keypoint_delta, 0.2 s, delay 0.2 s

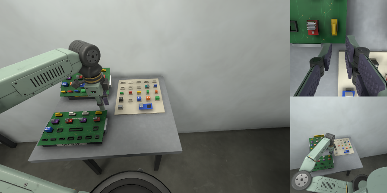R -188 445 376, -1 100 0, -7 0 100, 22. Base. Camera 529, 0 72 69, 100 0 0

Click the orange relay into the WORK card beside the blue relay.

R600500548502500501502500501 B500500500
